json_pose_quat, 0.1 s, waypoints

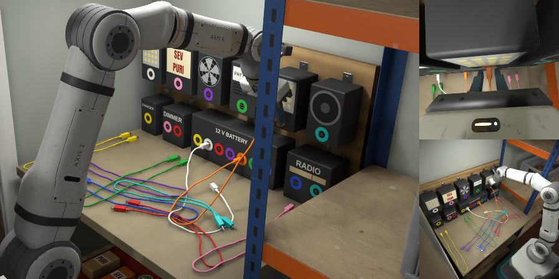R 682 -6 208, 49 1 -87, 1 -100 0, 25. Camera -289 -744 667, 65 64 -40, 71 -70 4
{"arm": {"position": [0.682, -0.006, 0.208], "rotation": [0.003, -0.968, -0.006, -0.251], "gripper": 0.025}}

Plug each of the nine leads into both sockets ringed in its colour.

{"arm": {"position": [0.659, -0.006, 0.227], "rotation": [0.004, -0.968, -0.005, -0.253]}}
